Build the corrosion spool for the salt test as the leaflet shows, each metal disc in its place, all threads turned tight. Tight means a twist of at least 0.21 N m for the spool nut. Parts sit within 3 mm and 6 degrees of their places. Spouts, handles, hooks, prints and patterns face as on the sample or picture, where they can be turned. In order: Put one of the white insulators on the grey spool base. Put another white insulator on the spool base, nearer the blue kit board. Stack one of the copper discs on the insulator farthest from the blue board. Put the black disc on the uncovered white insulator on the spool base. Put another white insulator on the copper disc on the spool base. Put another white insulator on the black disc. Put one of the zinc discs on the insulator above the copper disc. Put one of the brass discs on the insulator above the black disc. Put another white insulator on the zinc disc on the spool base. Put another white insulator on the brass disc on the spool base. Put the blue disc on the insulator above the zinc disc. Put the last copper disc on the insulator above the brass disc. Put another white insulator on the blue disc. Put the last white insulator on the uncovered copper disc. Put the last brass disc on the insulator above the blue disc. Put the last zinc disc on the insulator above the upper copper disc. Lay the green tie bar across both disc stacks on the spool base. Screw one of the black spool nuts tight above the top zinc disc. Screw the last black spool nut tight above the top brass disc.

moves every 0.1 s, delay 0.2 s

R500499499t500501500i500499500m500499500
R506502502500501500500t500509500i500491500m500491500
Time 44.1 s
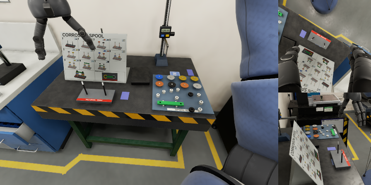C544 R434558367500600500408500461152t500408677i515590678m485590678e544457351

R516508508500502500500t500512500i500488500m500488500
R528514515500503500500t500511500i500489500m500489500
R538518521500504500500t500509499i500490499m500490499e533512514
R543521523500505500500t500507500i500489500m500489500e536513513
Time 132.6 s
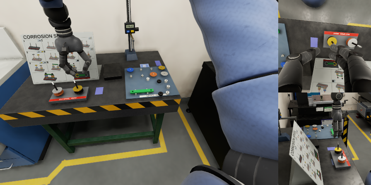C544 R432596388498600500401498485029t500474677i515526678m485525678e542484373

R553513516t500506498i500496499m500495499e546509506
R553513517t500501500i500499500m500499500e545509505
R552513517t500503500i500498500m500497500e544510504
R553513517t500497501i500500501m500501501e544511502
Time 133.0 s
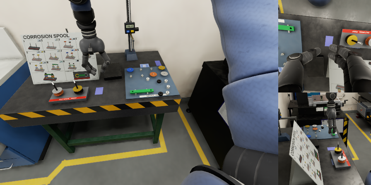C544 R454601395499600500401499484020t500479675i515522677m485522677e562486376

R552514516e544512501
R553513517500499499500e544512499
R552513517e542513498
R553514517e542514497
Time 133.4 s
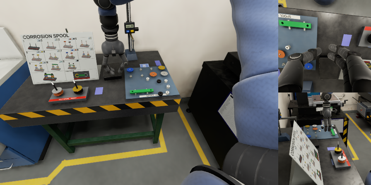C544 R476607403499600500401499484022t500477676i515522678m485521678e581490376

R553513517e542513495
R553513517e541513494
R551515516e539515494
R548517515e535516494
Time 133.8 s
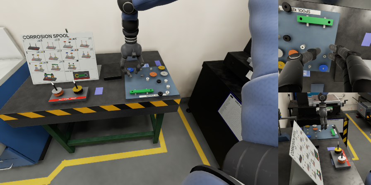C544 R498614411499600500401499483023t500477676i515522678m485522678e599495373

R538518511e526515496
R525516507
R511509503
R503503500
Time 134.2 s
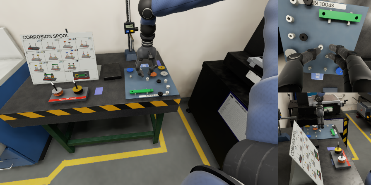C544 R516621417499600500401499484023t500477676i515522678m485522678e610501371

hold
hold
hold
R500506500
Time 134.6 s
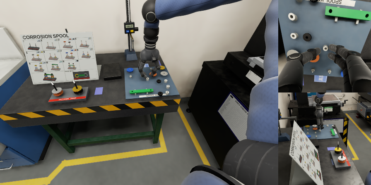C544 R518623418499600500401499483023t500477676i515522678m485522678e611502372

R500513500
R500515500
R499512499e502515506
R499506499e503513505
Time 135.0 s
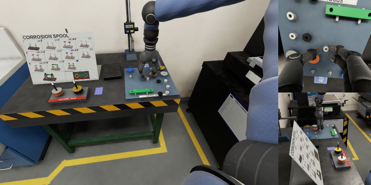C544 R518627418500600500401500484023t500477676i515522678m485522678e611504373

hold
hold
Rt500503500i500496500m500496500
Rt500504500i500495500m500495500
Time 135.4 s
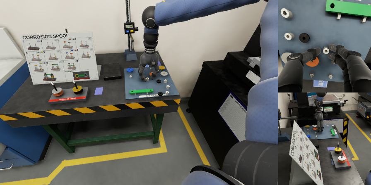C544 R518630418500600500401500484023t500477676i515522678m485522678e611507374

Rm500495500
Rt500504500i500495500m500495500
Rt500504500i500495500m500495500
Ri500495500m500495500
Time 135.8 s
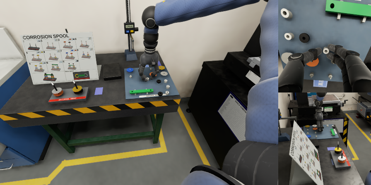C544 R518630418500600500401500484014t500481676i515517678m485517678e611507374

Rt500499501i500495500m500495500
Ri500500499m500494500
Rt500499500i500501500m500494500
Rt500503499i500498499m500498499
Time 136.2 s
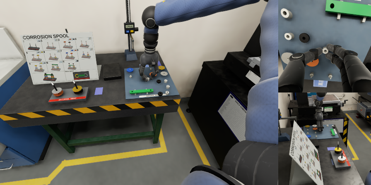C544 R518630418499600500401500484009t500481677i515514678m485512679e611507374

Rt500506498i500495499m500497498
hold
Rt500506498i500495499m500496498
Rt500507498i500494498m500496498
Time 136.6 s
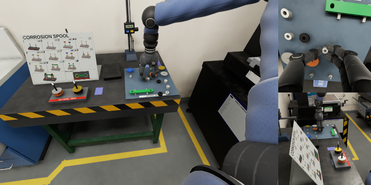C544 R518630418500600500401500484007t500482677i515514678m485511678e611507374

Rt500507497m500495498
Rt500507497i500493497
Rt500507497
R499497499t500507497
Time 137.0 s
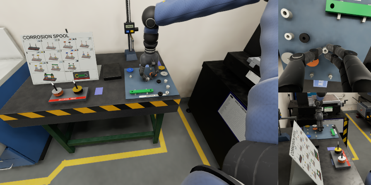C544 R518630418500600500401500484006t500483676i515513678m485510678e611507374

R499490498t500508497
R497481498
R484475494i500492497m500495498
R469474490e478486503
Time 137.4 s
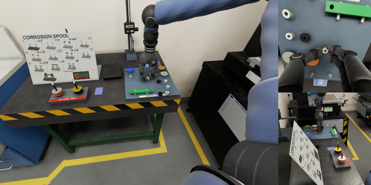C544 R518626418499600500401499484006t500483676i515513678m485510678e611506373

R456476487e468484506
R451480486t500509497e463486508
R449482484e461489509
R450483484i500491497e461491508
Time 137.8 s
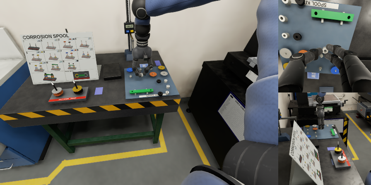C544 R499616413500600500401500484006t500483676i515513678m485510678e599499375

R449482484m500494498e461490506
R449482484e459491505
R449482484t500509496e459492504
R449483485e459492503
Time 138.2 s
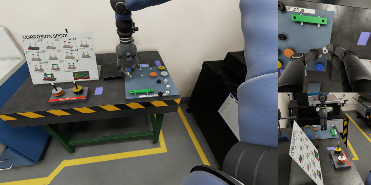C544 R481610407500600500401500484006t500483676i515513678m485510678e582493377

R449483485e458492502
R449483484e457493501
R448482484500501501500e457494499
R449482484e457495497
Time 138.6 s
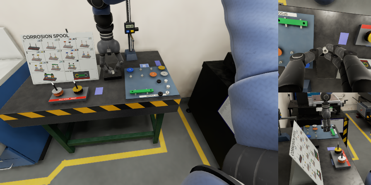C544 R460604401500600500401500483006t500483676i515513678m485510678e563489377

R449483484e455495496
R449484484e454496495
R448487484e453498494
R447491484e452501494
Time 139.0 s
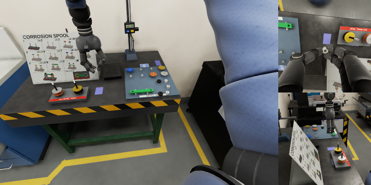C544 R439597395500600500401500485006t500483676i515513678m485510678e545486375

R447496484i500490496m500495498e450504493
R447499484e450506492
R447501484e450508491
R447501484e448501484
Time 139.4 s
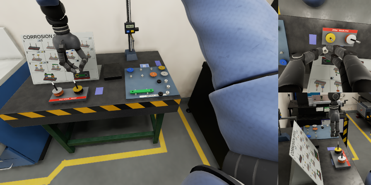C544 R417595388500600500401500485006t500483676i515513678m485510678e524486371

R449502484e449497478
R453501484e453500479
R463500488
R475500492
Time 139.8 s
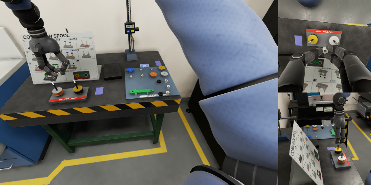C544 R396596382500600500401500485006t500483676i515513678m485510678e503485362

R488500496
R496499498
hold
hold
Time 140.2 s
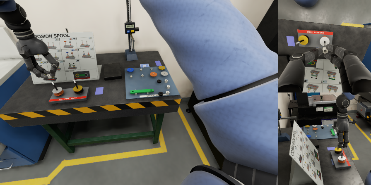C544 R389596380499600500401499485006t500483676i515513678m485510678e497487360

R501504496
R502510493
R502512494
R501510497
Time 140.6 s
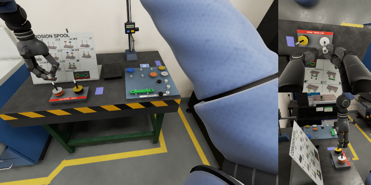C544 R390598379499600500401499484006t500483676i515513678m485510678e498488361

R500508498
R499508499
R499512499
R500518499e494511504
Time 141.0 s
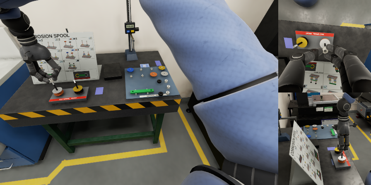C544 R390603378499600500401499485006t500483676i515513678m485510678e498490363

R500526498e494514505
R499529498t500509497i500489496m500496499
R499523499
R500515499t500507498i500492497m500497499
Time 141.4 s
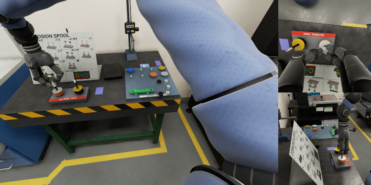C544 R390613378499600500401499484006t500483676i515513678m485510678e496495365

Rt500502499i500497499m500499499
R500501498t500499500i500501500m500501500
Rt500498500i500503500m500502500
Rt500497500i500504500m500504500
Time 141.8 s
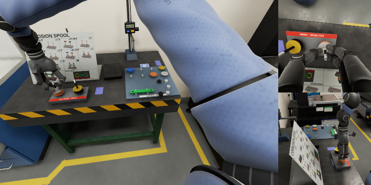C544 R390617378499600500401499485008t500482677i515513678m485510678e496497366

hold
Rm500503500
Rt500501500i500502500m500505500
Rm500505500
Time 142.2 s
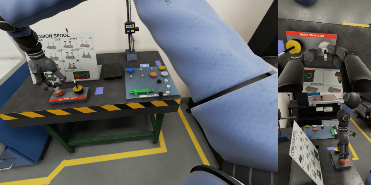C544 R390617378499600500401499485014t500479677i515517678m485514678e496497366

hold
hold
R500482499t500496500i500504500m500504500
R500465499
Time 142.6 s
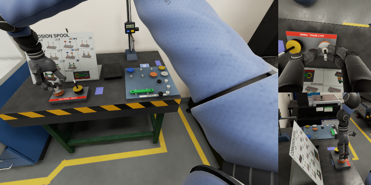C544 R390617378499600500401499485015t500480677i515518678m485518678e496497366

R502450499e504474487
R507449499e507472487
R525462502m500501500e524477497
R545482505e541486510
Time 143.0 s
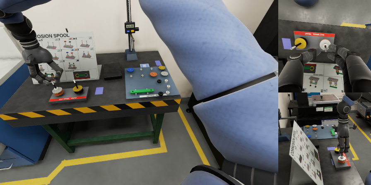C544 R391600378499600500401499484023t500476677i515522678m485521678e500487362

R557495507
R559498507
R559500505e552496514
R557500505e551496510
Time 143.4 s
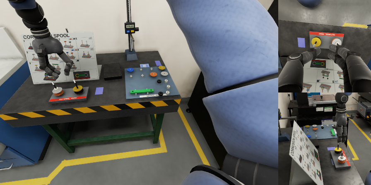C544 R412595381498600500401498484023t500476677i515522678m485522678e521482368

R556501505e550498509
R557504505e551501509
R557506506e550504508
R557509506e550506506
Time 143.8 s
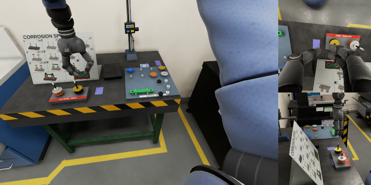C544 R436596384498600501401498484023t500476677i515522678m485522678e543481372

R557510506e550506504
R556509505
R555509504500499499500
R556511505e549510499
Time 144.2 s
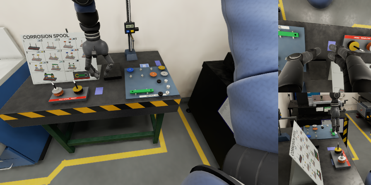C544 R460601387498600500401498485023t500476677i515522678m485522678e566483373

R556511505e550509496
R556509505e550511495
R556509505e550513494
R556510506e550513492
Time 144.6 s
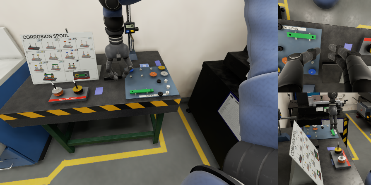C544 R483605390499600500401499483023t500476677i515522678m485522678e587486372

R556510505e550514489
R556510505e550516488
R556510505e549518486
R556510505e548520485
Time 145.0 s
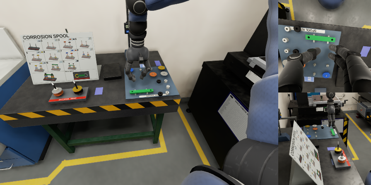C544 R507610393499600500401499484023t500476677i515522678m485522678e609492367

R555510506e547520483
R555510506e545522482
R555512505e546524480
R552514505e541525481
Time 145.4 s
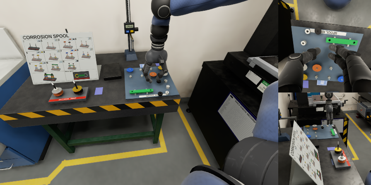C544 R533616397499600500401499484023t500476677i515522678m485522678e630500360

R540516503
R526515502
R512509501
R503502500
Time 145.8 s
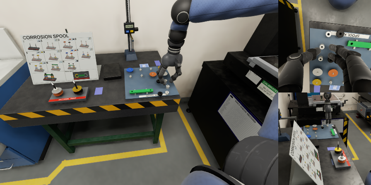C544 R548622398499600500401499484023t500476677i515522678m485522678e643510354

hold
hold
hold
R500506499
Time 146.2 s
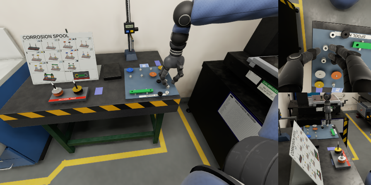C544 R549623399499600500401499484023t500476677i515522678m485522678e644510354

R500513500
R500516500
R499512499
R499506498
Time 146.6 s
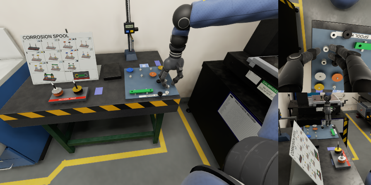C544 R549628399500600500401500484023t500476677i515522678m485522678e644512355

Re499499500
hold
Rt500505500i500495500m500496500
Ri500494500m500495500
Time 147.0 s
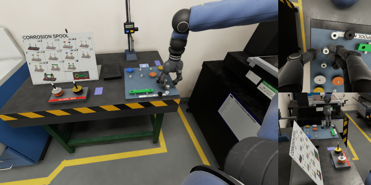C544 R549630399500600500401500484023t500476677i515522678m485522678e643512355

Rt500505500m500495500
Rt500505500i500494500m500495500
Rt500505500i500494500m500495500
Rt500505500i500494500m500495500
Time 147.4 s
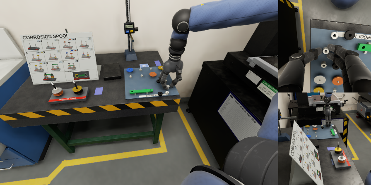C544 R549630399499600500401500484012t500482677i515516678m485517678e643512355

Rt500502499i500498499m500499499
Rt500505497i500496498m500496498
Rt500509496i500494497m500494497
Rt500510496i500493497m500492497
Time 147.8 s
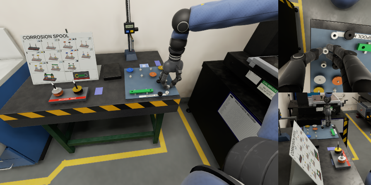C544 R549630399499600500401500484009t500483677i515514679m485515678e643512355

Ri500493497
Rm500492497
hold
hold
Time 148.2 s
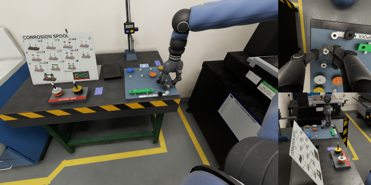C544 R549630399499600500401500484006t500485676i515512678m485515678e643512355

R499490499
R496481499
R483475497
R468476495
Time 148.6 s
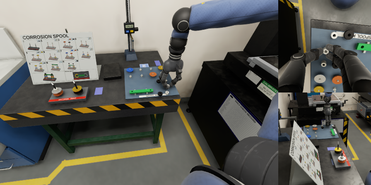C544 R548626399499600500401499484006t500485676i515512678m485515678e643511354

R456480495e464478517
R450484494e459477519
R447485494e457480519
R447486493e457484518
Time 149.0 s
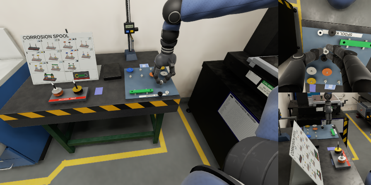C544 R532618397500600500401500484006t500485676i515512678m485515678e630501361

R447486493e457485517
R447486493e458486515
R447485494e456487514
R447486494e456490513
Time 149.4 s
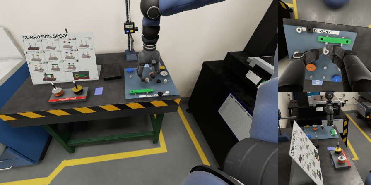C544 R507612394500600500401500484006t500485676i515512678m485515678e610493367

R447486493e455490511
R447486493e455491509
R447485493e455492508
R447486494e455493507
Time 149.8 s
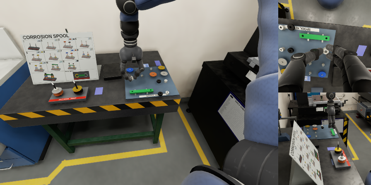C544 R486607391500600500401500484006t500485676i515512678m485515678e590487372

R447486494e454494506
R447486493e453494504
R447486493e453494502
R447486493e453496500
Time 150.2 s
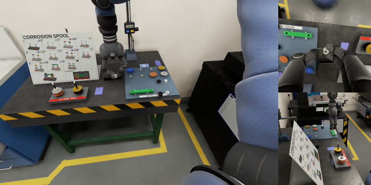C544 R466602389500600500401500484006t500485676i515512678m485515678e570483373

R447486494e453497499
R447487493500501501500e452498498
R446489493e451499497
R447493493e451503496
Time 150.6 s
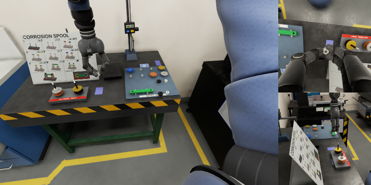C544 R444597387500600500401500484006t500485676i515512678m485515678e550481372

R448498494e451506496
R452501494e455508496
R463502495
R475501496
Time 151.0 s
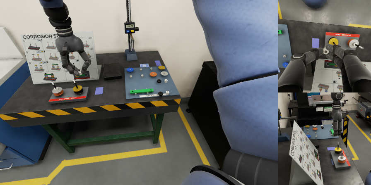C544 R423596384500600500401500484006t500485676i515512678m485515678e529481369

R487500498
hold
hold
hold
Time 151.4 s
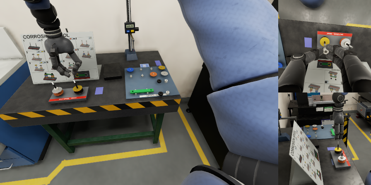C544 R416596384499600500401499484006t500485676i515512678m485515678e523483369

R502504494i500495499m500491497
R504509491
R503511493
R501509497
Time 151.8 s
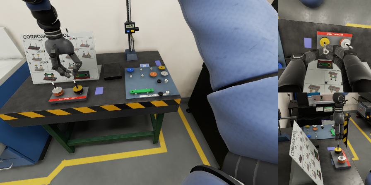C544 R417598382499600500401499484006t500485676i515513678m485515678e524484370

R500508499
R499508499
R499512498
R500518498e494509505
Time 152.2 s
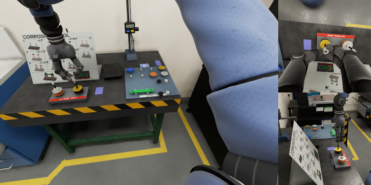C544 R417602382499600500401499484006t500485676i515512678m485515678e524486371

R500525499
R499529499
R500525498
R500515498t500507497i500496498m500493497
